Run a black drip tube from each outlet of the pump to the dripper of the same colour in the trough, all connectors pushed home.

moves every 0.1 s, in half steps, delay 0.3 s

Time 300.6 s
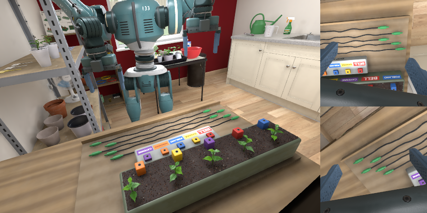C530 R442556385499600499600501504110e397461428 L538535411500600499600501505110e580457469

hold
B503501506
B509502521
B517504539
B522506552
B525507557
B522506552
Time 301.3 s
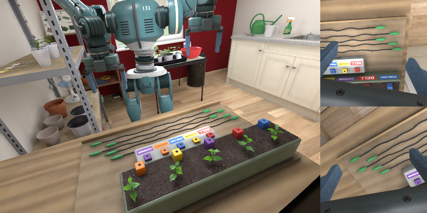C530 R447556382500600499600500508110e399461425 L542535412500600499600500509110e581457470

B516504538
B507502518
hold
hold
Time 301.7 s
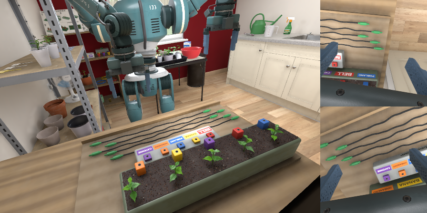C530 R473556370499600499597501524110e419461404 L561536415499600499597501525110e590457481

hold
hold
hold
hold
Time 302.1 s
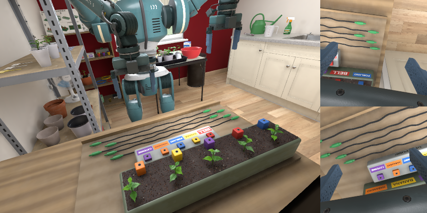C530 R473556371500600499597501525110e420461404 L561535416500600499597501525110e590457481

hold
R509504505505498493460e483518490 L521504506497498490460
R519510510511494485460e466538479 L545510512494498480460
R527516513514490475460e449558473 L570512521491498471460
R536516517517488468460e443576471 L585516532489502467460
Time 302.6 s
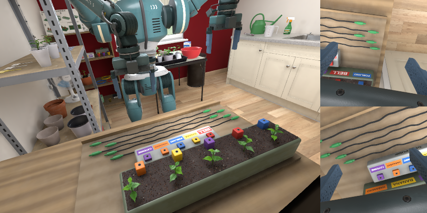C530 R473556370500600499597501525110e420461404 L561535416500600499597501525110e590457481

R542516518520486460460e441588474 L593522551485508469460
R544512518522484454460 L585530564486514477460
R542504516521482450460 L551538569491520493460
R533498513519480450460 L516542565495524507460e525574596
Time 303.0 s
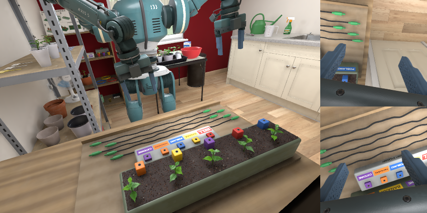C530 R479559373515598509594483530082e410472399 L575538420518598494595484526082e592457488

R519490514515476450465 L489542551496524518465e512558583
R508484517514472452500 L472536541496520524500
R494476521512468455500e468554505 L461532534493520529500
R480472524512464457500e473542509 L455528528487520533500
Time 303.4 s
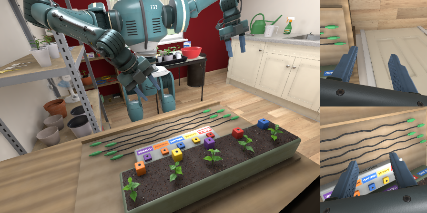C530 R487560377545585528577448536046e400489396 L586546434523596483597479515046e599471510

R463464530510460459500e475536508 L448520519478518538500
R449462533508456463500e475528510 L446512507468516541500
R431462537507452467500e477518510 L461500490457508536500
R417466536505450469500e477514510 L479494474449500529500
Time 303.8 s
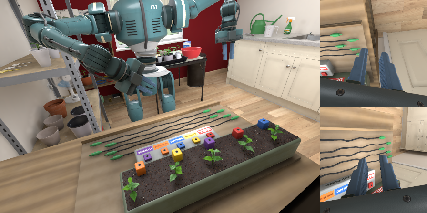C530 R486556381561564547546423544020e394501397 L579553440500597475600500500020e597472522

R403474533501448474500e477506510 L501498464446494521500
R393484532496448476500 L514510456449492515500
R386496529490446481500 L511530447461498510500
R384510527485446487500 L494548438473512507500
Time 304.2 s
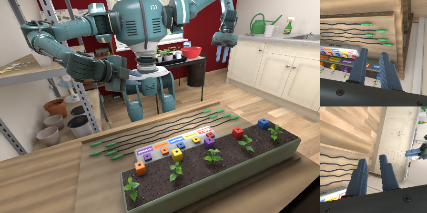C530 R472548388555546570510414549020e388506399 L570553439475582449597523490020e592472533

R389526521480448496500e475488512 L465560427488532505500
R397536516472450501500 L442562421502548502500
R412542506465454507500 L435564426516556496500
R428548499459458510500 L440566436525556488500
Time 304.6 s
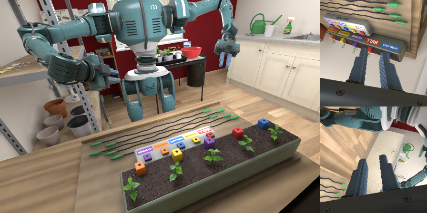C530 R449546394532544584478417552020e382506402 L572559428468561427594528482020e597488533

R445546489455460512500 L451564448532552477500
R456546480453464513500 L462560459533546467500
R467542471453466513500 L473554470532540461500
R476538464453468513500e494482503 L482550480532538457500
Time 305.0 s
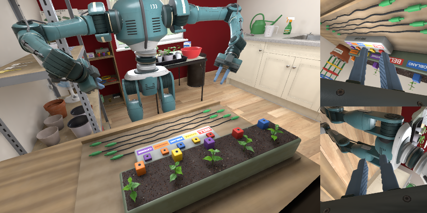C530 R430555396503564577462430560020e376503405 L559572412445567449582529451020e605505508

R486534457453468515500e506482495 L493542487530536453500
R497532450451470517500 L501536492529534451500
R514534440452476519500 L506528499527532449500
R530536435452484521500 L509520505525532449500e460492413
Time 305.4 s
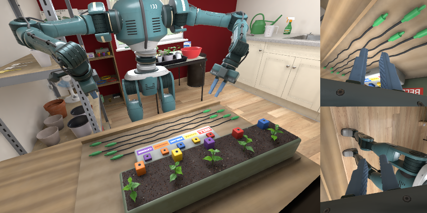C530 R422564389478587545450450571020e375500406 L552585405459590488569522431020e601515477

R550544435452498525500 L513512509525532447500
R566548439452512527500 L515506509523530448500
R573552449454520525500 L513500505521530446500
R570552457456522522500 L514494499519528446500e443482427
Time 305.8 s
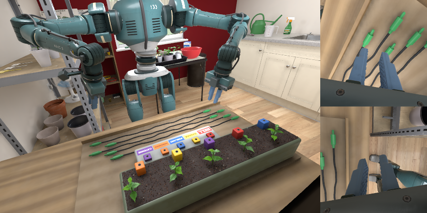C530 R425571378462592513444466576020e381500402 L553590405489599510560515421020e595515463

R561554464461518516500 L511490493515524448500e441482433
R547552471467512511500 L509494489510520455500e442494443
R532550483476508506500 L501506490506514463500
R519546492486504503500 L499518492503510472500
